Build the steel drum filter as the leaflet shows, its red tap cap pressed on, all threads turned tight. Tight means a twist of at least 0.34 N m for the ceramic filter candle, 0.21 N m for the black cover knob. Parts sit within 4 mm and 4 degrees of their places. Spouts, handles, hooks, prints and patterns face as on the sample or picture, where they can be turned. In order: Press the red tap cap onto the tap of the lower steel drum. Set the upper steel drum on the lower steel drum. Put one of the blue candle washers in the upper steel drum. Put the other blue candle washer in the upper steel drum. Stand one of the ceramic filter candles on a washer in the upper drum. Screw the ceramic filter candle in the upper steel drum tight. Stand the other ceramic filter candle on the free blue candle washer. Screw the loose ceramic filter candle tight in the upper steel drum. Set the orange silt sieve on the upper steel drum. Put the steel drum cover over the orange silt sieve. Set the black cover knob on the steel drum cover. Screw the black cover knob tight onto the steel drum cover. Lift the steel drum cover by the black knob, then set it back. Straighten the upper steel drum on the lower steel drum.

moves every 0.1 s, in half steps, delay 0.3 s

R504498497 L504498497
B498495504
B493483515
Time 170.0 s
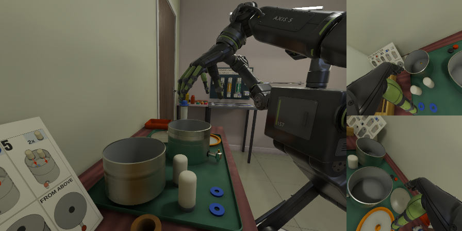C514 R527514447500600500401500485096t515488623i521606624m504606625r487607622l472604602e603474508 L518511356501600500599499516096t515512623i521394624m504394625r487393622l472396602e580493301

L503496504 B487469528
R504498514 B483459536
B483459535
B486466529
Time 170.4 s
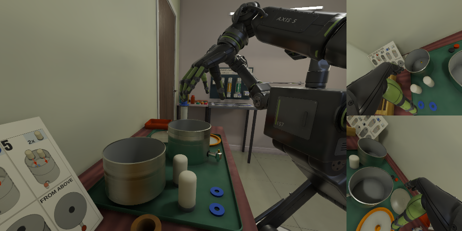C514 R527514447500600501402500482096t515488623i521606624m504606625r487607622l472604602e602474510 L520512355501600500598499519096t515512623i521394624m504394625r487393622l472396602e582493303

B492480517
hold
hold
L500502490
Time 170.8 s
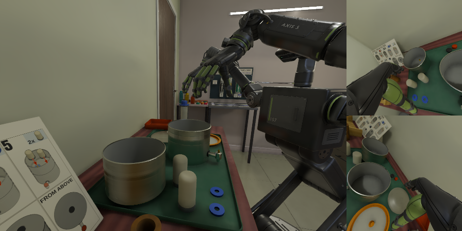C514 R527514457499600499404499473096t515488623i521606624m504606625r487607622l472604602e595474523 L529510366500600499596500528096t515512623i521394624m504394625r487393622l472396602e596493315

hold
hold
hold
hold
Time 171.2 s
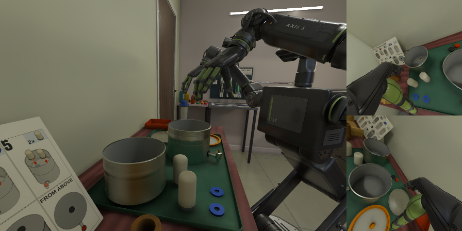C514 R526514453500600501404500472096t515488623i521606624m504606625r487607622l472604602e594473524 L528512361501600500596499528096t515512623i521394624m504394625r487393622l472396602e597493315

hold
hold
hold
Rm500499500
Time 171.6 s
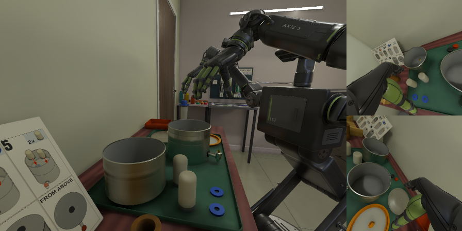C514 R526514455500600500404500473096t515488623i521606624m504606625r487607622l472604602e594474524 L529511364501600500596499528096t515512623i521394624m504394625r487393622l472396602e597493316

Ri498500500m500485500r500492501l500499501
Ri496500500m500453485r500462496l502480507
Ri495500500m501445465r502437471l505448498
Rm502458453r502446450l507438471
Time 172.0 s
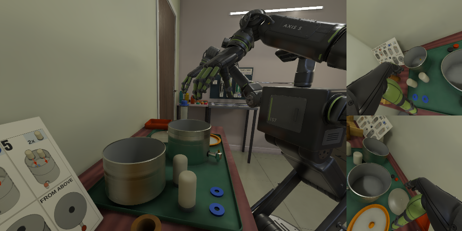C514 R526514455500600500404500473096t515488623i521606624m504605625r487606622l472604602e594474524 L529511363501600500596499528096t515512623i521394624m504394625r487393622l472396602e597493316

Ri498500500m502482464r502473451l505458452
Rr501495473l502486464
Rl500500482
Rr500501497
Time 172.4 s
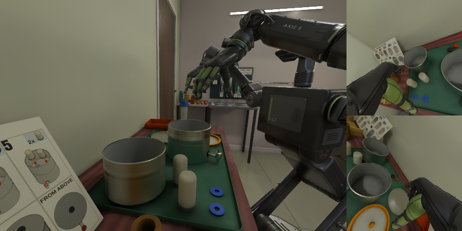C514 R526514455500600500404500473072t515488623i516604624m505546585r489541584l478543589e594474524 L529511363501600500596499528096t515512623i521394624m504394625r487393622l472396602e597493316

Rr500500498l500501497
Rr500500499l501500498 Li501500500r500508501l500501501
Rl501500499 Li502500500m501500500r500538496l502520507
Li502500500m502500500r502563471l505552498
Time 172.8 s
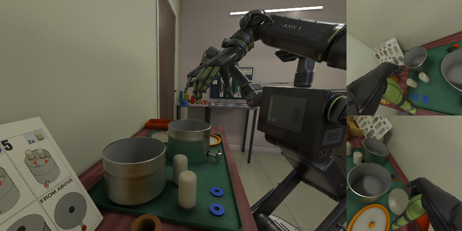C514 R526514455500600500404500473072t515488623i516605624m506543575r490540567l478539561e594474524 L529511363501600500596499528096t515512623i521394624m504394625r487393622l472396602e597493316

Lr502554450l507563471
Lr502527451l505542452
Lr501505473l502513461
Ll500499482
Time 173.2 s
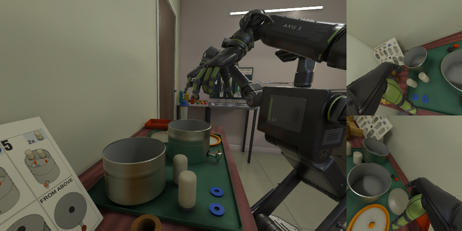C514 R526514455500600500404500473072t515488623i516605624m506543575r490540566l479539560e594474524 L529511363501600500596499528096t515512623i523395624m505394625r488447606l475434607e597493316

Lr500499497l500499496
R502498500 Lr500500498l501500498
R500496506 Lr500500499
R498492514498502502500
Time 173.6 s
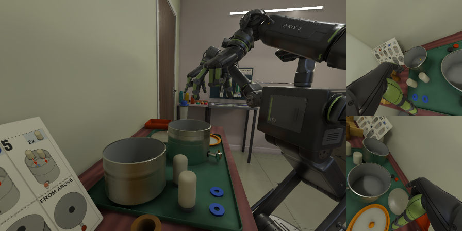C514 R526514455500600500404500473072t515488623i516605624m506543575r490540566l479539560e594474524 L529511363501600500596499528096t515512623i523394624m506394625r490460568l478461561e597493316

R497490524496506502500
R493488534494508502500e516512518
R489486542492508502500e521514521
R487484550492508504500e523522525
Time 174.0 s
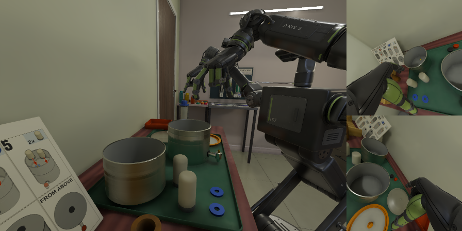C514 R525514457499600499404499474072t515488623i516605624m506543575r490540566l479539560e594475525 L529511363501600500596499528096t515512623i523394624m506394625r490460566l479461560e597493316

R488486560490510504500e523530531
R488490568488510504500e525536533 L502498500
R486494572488510502500e523540533
R486500574486510502500e519548534
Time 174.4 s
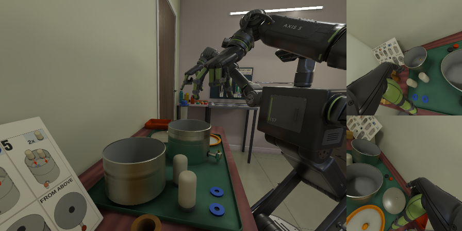C514 R522511467497600493402495480072t515488623i516605624m506543575r490540566l479539560e598479530 L529511363501600500596499528096t515512623i523394624m506394625r490460566l479461560e597493316

R488506572484510502500e517556534
R488514570484508500500e513562532
R486524564484504498500e505566528
R481532554484500498500e499568524
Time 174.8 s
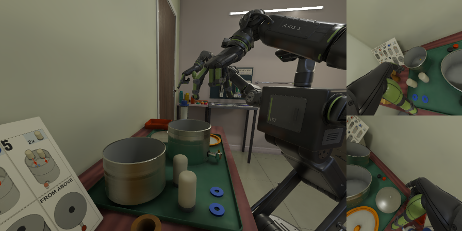C514 R519511483494598483401492488072t515488623i516605624m506543575r490540566l479539560e603488538 L529511363501600500596499528096t515512623i523394624m506394625r490460566l479461560e597493316

R479540543484498498500e491572520
R477546529484494498500e482574514
R472548511486490498500e472572507
R470550495488488498500e462568501
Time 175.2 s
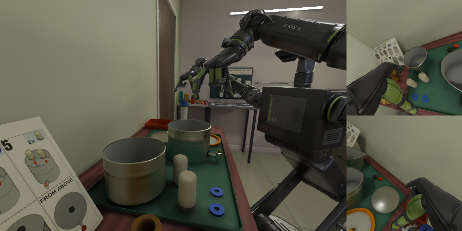C514 R515517496494595470401492491072t515488623i516605624m506543575r490540566l479539560e604503544 L529511363501600500596499528096t515512623i523394624m506394625r490460566l479461560e597493316

R467550477490484498500e454562491
R465544461492480500500e444556483
R463540447496476500500e439544478 Le498498502
R464530433500474502500e433528472
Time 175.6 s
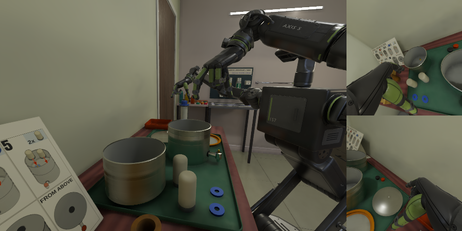C514 R509529497499591459402492484072t515488623i516605624m506543575r490540566l479539560e598518546 L529511363501600500596499528096t515512623i523394624m506394625r490460566l479461560e597493316

R464520419502472504500e427520464
R466514415506472506500e429508460
R472506417510472508500e433496458
R476498417514472510500e437486456
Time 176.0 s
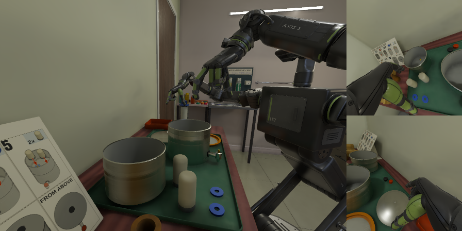C514 R500537485507590457406491466072t515488623i516605624m506543575r490540566l479539560e585528541 L529511363501600500596499528096t515512623i523394624m506394625r490460566l479461560e597493316

R480492418516474510500e441476455
R484484424518476512500e449468455 Le498498502
R486480430520476513500e455464453
R488478438520478513500e463460457
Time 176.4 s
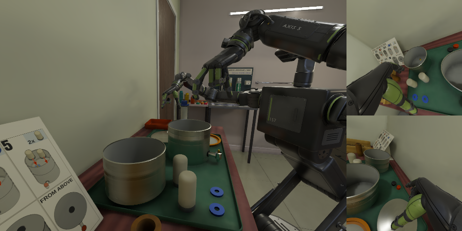C514 R494539467510594467416490447072t515488623i516605624m506543575r490540566l479539560e570528532 L528511363501600500596499528096t515512623i523394624m506394625r490460566l479461560e597493316

R491476444520482513500e469454459
R493472452520484513500e475458463
R493474460520486513500e481458464
R495476468518488512500e485460468
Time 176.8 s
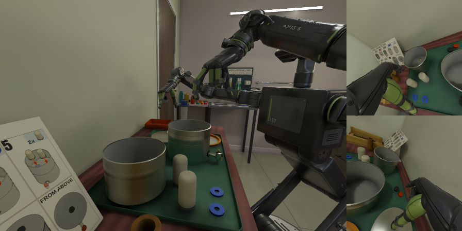C514 R490535453506598483427493432072t515488623i516605624m506543575r490540566l479539560e560520522 L528511363501600500596499528096t515512623i523394624m506394625r490460566l479461560e597493316

R497476476516490512500e489464472
R497476480514492510500e491472476
R498482486512496508500e493476480
R500484490508498506500e498480486
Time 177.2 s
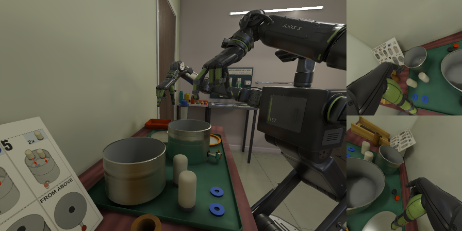C514 R488530446498600498435497424072t515488623i516605624m506543575r490540566l479539560e556511514 L528511363501600500596499528096t515512623i523394624m506394625r490460566l479461560e597493316

R502488492504498504500e498488490
R502494496502498502500e498494494
hold
hold
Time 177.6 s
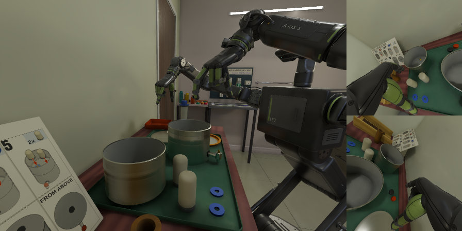C514 R487527444493600506438500422072t515488623i516605624m506543575r490540566l479539560e555505510 L528511363501600500596499528096t515512623i523394624m506394625r490460566l479461560e597493316

hold
hold
R504496500
R506494498
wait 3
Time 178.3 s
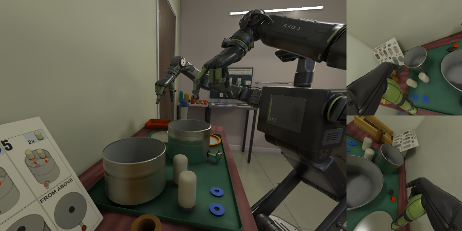C514 R487526443492599506438500421072t515488623i516605624m506543575r490540566l479539560e555504510 L529511363501600500596499528096t515512623i523394624m506394625r490460566l479461560e597493316

R496510498t500510501i500490501 L502502502500506502500t500490501i501514501m500511500
R490522496500498500500t500512501i500489501 L500506506502516502500t500488501i501515501m500512500
R478542493502496500500t500514501i500486501 L496514512504528504500t500487501i500513500m500512500
R470554489502494502500t500512500i500487500 L494520518504538504500t500488500i500511500m500512500
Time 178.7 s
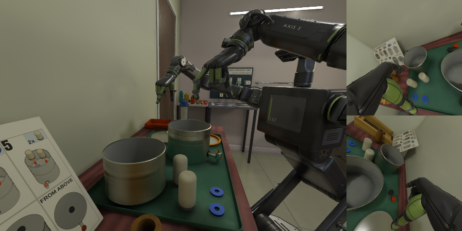C514 R487526443492599506438500421071t515488623i516605624m506543575r490540566l479539560e555504510 L529511363501600500596500528096t515512623i523395624m506394625r490460566l479461560e597493316

R466564487t500513500i500487500 L493526520504544506500t500487500i500512500m500512500
R464564489500496500500t500513500i500488500 L491526522506548506500t500488500i500512500m500512500
R466564489500494500500t500511500i500490500m500500499r500501499l500500499 L493526522506548506500t500489500i500512500m500512500
R466564489500494502500t500503500i500497500r500501500l500501500 L493524522506548508500t500490500i500512500m500512500
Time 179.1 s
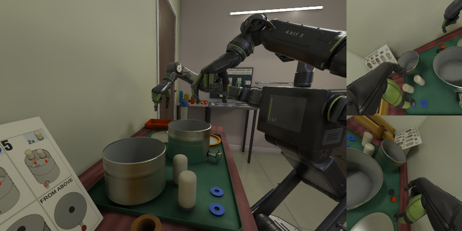C514 R481537442492599507441501419045t515505624i516587625m506543575r490540566l479539560e552508507 L527515367498600502600502505068t515495624i524414625m506411625r490460566l479461560e597497314

R464562489500494502500t500501500i500497500e483526470 L493526522506548508500t500490500i500505500m500512500
R464562489500494502500t501515497i501484497m500500498r500500498l500500499e483524466 L491526522506548506500t500491500i500505500m500505500
R466564489500496502500t500501500i500501500m500500501r500499500l500499500 L491526522504548506500t500497500m500504500
R466564491500496502500m500500501 L491526522504548506500t500497500e484534508
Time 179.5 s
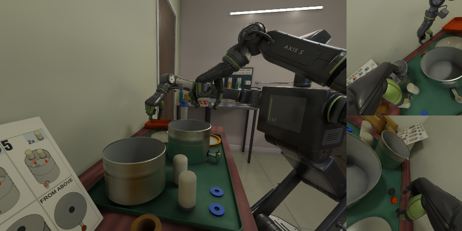C514 R473551439492599507444501417029t515516624i516577625m506543574r490540566l479539559e549515503 L525521372495600507595507469039t515482624i524430626m506426625r490460566l479461560e596506310

R466562491500494500500i499510501r500500501l500500501 L491526524506548506500t500497499i500502499m500503499r500500499e482534512
R468558489 L493526524506548508500t501490498i499505499m500506498r500499498l500500498e482536514
R476546491500496502500 L493528522506550508500t500497500i500501500m500502500r500499500l500500499
R484528494t500499500 L491526522504550506500t500494499i500503500m500503500r500500499l500500499
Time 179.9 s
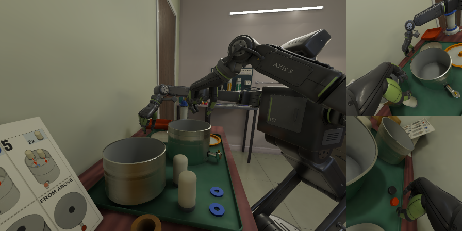C514 R465566437491599506448501415026t515518624i516576625m506543574r490540566l478539559e545521495 L522527377495599513578512438028t515476625i524433626m506432625r490460566l479461560e593514311

R494512498 L491526524504548506500t499504501i500497501m501497501r500500501l500500501
L493526524504548506500
L493526522506548508500i500497500
L491524522506548508500m500499500
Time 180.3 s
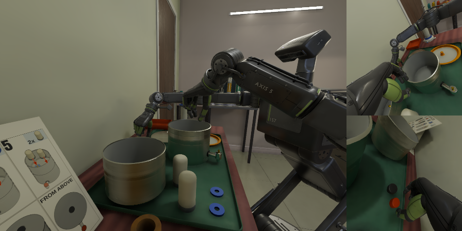C514 R460575436491599506450501413029t515516624i515578625m506543574r490540566l478539560e543526487 L519533383496598519549518415018t515469623i524436625m506436625r490460565l479461559e588522316

L491524522504546506500
L493522522504542506500
L494516516502532504500
L498510508500520504500
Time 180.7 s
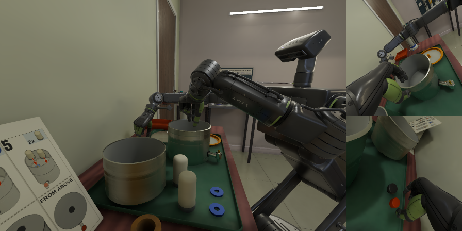C514 R460575436490599506450501413029t515516624i515578625m506543574r490540566l478539560e542527486 L517539388499597524515524404025t515473624i524433625m507433625r490460566l479461559e582527326

L502502502500510502500
hold
hold
hold
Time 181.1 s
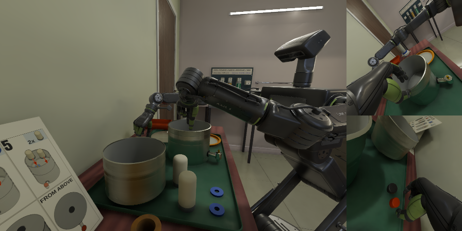C514 R460575436490599506450501413029t515516624i515578625m506543574r490540566l478539560e543527486 L515542391502597525494525403026t515473624i524433625m507433625r490460566l479461559e577526336

hold
hold
hold
L506496498
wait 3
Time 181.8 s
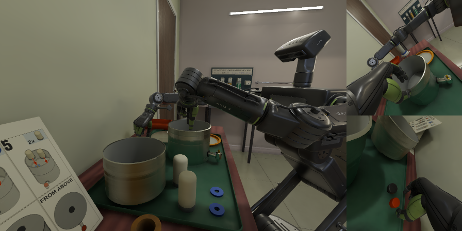C514 R460575436490599506450501413029t515516624i515578625m506543574r490540566l478539560e543527486 L515542391502597525494525403026t515473624i524433625m507433625r490460566l479461559e576526337

R504506500 L502510498
R504518500 L500522498500498502500t500495500i500504500m500505500
R504528500502498500500 L498530498
R504532498 L500532498i500504500
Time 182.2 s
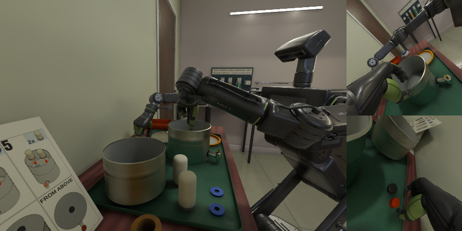C514 R460575436490599506450501413029t515516624i515578625m506543574r490540566l478539560e543527486 L516542391502597525494526404026t515473624i524433625m507433625r490460566l479461559e576526337

R502528498500500500500 L502528498t501493498i500503499m500503499r500500499e502512498
R502520500 L504524498t501500500i500499500m499500500r500501500e502508496
R504508500 L504512498t501494498i500503499m500503499r500500499l500500499
Lt501489497i499505499m500506498r500500497l501500497
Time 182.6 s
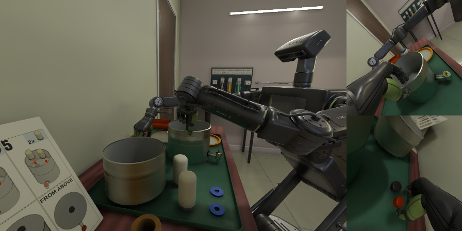C514 R460582436491599507451502413029t515516624i515578625m506543574r490540566l478539560e542530486 L515549391501597525494525403016t515469624i524437625m507437625r490460566l479461559e577530336

Lt501487496i499507499
Rt500506500i500495500 Lt499502502i500501501m500502501r500500502l500500501
Rt500512500i500489500 Lt499509503i501500502m500497502r500500503
Rt500512500i500489500 Li501502501
